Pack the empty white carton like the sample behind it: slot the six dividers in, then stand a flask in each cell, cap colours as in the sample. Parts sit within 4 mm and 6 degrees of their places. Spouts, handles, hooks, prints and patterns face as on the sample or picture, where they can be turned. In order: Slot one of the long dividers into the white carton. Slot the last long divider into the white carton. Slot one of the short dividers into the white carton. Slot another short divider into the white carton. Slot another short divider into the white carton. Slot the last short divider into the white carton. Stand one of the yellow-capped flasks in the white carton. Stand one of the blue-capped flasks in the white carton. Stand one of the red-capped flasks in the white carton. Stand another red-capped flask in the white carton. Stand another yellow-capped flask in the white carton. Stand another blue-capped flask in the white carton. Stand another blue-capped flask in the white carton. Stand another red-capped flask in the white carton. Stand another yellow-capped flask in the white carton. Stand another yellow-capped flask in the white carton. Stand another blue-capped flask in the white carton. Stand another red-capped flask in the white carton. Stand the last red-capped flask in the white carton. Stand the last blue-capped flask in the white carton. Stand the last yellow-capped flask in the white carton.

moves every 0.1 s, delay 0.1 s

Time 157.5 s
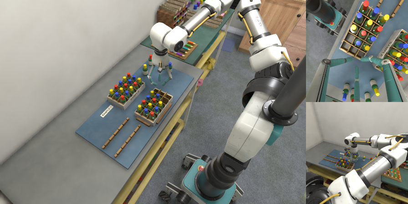C554 R507685423499600500417499556029t500479700i518511699m482510699e592589453

R512499574e530515511
R512499574e525514509
R512499574e520515508
R511500575e517514507
R511501573
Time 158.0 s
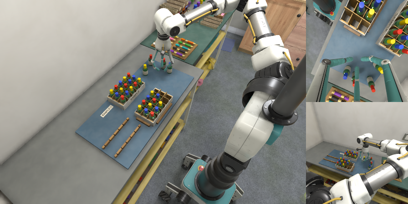C554 R511685449500600500417500556030t500479700i518511700m481510699e601593456

R510503566501500499500
R509505554
R506505536
hold
hold
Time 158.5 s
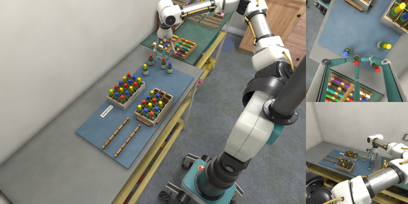C554 R515686473500600500417500556030t500479700i518511700m481510699e604598458

hold
hold
hold
R500506498t500503500i497498500m502499500
R500513497t500505500i495497500m504498500
R500518497t500505500i495497500m504498500
